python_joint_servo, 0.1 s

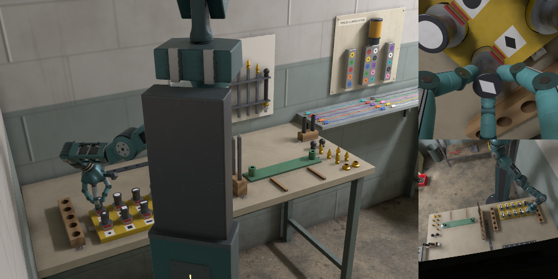R joints -83 51 31 -35 -100 -65, 199 498 73, -2 -1 -100, -84 54 1, 23, tips 0 -21 151, 18 10 152, -16 9 151. Torso joints 731. Base. Camera -1087 -334 990, 87 25 -42, 26 -96 -3
arm.servo_j([-1.454, 0.890, 0.535, -0.615, -1.747, -1.139])
arm.gripper.move(0.023)
arm.move_thumb(0.000, -0.021, 0.151)
arm.move_index(0.018, 0.010, 0.152)
arm.move_middle(-0.016, 0.009, 0.151)
torso.move(0.731)
base.move(0.000, 0.000, 0.000)

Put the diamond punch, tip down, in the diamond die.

arm.servo_j([-1.455, 0.889, 0.541, -0.617, -1.750, -1.141])
arm.gripper.move(0.009)
arm.move_thumb(0.000, 0.002, 0.138)
arm.move_index(-0.013, -0.007, 0.130)
arm.move_middle(0.010, -0.005, 0.134)
